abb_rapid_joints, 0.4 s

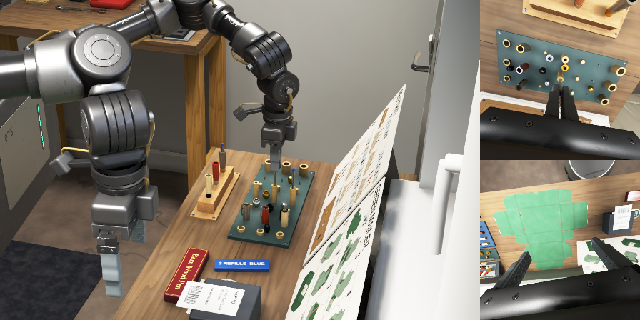R joints -20 147 30 92 -84 51 121, 458 -425 383, 0 0 -100, 0 100 0, 110. L joints 114 31 -126 85 -69 22 135, 591 319 112, 0 0 -100, 12 99 0, 5. Torso joints 671. Base. Camera 726 -1231 1022, -12 86 -50, 99 14 1
T_ROB_R: MoveAbsJ [-20.4,146.5,29.9,91.7,-83.8,51.1,120.5], vmax, fine, tool0;
T_ROB_R: g_MoveTo 110.0;
T_ROB_L: MoveAbsJ [114.0,31.1,-125.8,85.0,-68.9,22.2,134.7], vmax, fine, tool0;
T_ROB_L: g_MoveTo 4.6;
Set_torso [671.1];
Set_base [0.0,0.0,0.0];

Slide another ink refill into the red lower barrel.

T_ROB_L: MoveAbsJ [120.5,30.9,-124.2,84.7,-75.1,27.2,132.7], vmax, fine, tool0;
T_ROB_L: g_MoveTo 0.0;
Set_base [-0.1,0.0,0.0];
